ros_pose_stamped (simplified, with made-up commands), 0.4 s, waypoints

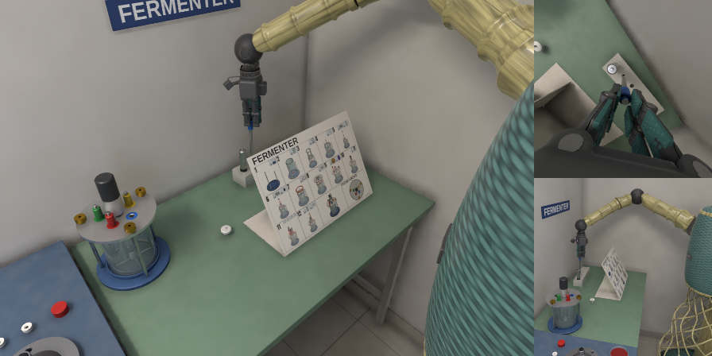R 855 -450 237, 0 -1 -100, 37 -93 1, 18. Base. Camera 208 408 784, 46 -66 -59, -83 -56 -2
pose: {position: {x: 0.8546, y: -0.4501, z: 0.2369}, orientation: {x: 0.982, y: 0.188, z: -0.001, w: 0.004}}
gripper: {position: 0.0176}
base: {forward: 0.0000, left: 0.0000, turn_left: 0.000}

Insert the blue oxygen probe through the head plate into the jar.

pose: {position: {x: 0.8552, y: -0.4258, z: 0.3355}, orientation: {x: 0.982, y: 0.188, z: -0.003, w: 0.004}}
gripper: {position: 0.0005}
base: {forward: -0.0001, left: 0.0000, turn_left: 0.000}
